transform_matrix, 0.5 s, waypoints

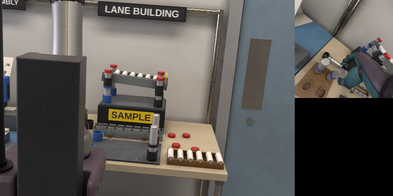R 591 103 1019, -1 0 -100, 100 -6 -1, 40, tips 15 19 124, 24 74 125, 6 75 125, -10 40 66, -21 39 59. Camera -931 -210 1408, 97 -1 -23, 1 -100 7
matrix: 0.060 0.998 -0.007 0.591 0.998 -0.060 0.001 0.103 0.001 -0.007 -1.000 1.019; gripper: 0.040; thumb: 0.015 0.019 0.124; index: 0.024 0.074 0.125; middle: 0.006 0.075 0.125; ring: -0.010 0.040 0.066; little: -0.021 0.039 0.059

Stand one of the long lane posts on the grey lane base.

matrix: 0.060 0.998 -0.004 0.590 0.998 -0.060 0.003 0.103 0.003 -0.004 -1.000 1.000; middle: 0.006 0.074 0.125; ring: -0.010 0.040 0.065; little: -0.021 0.040 0.058
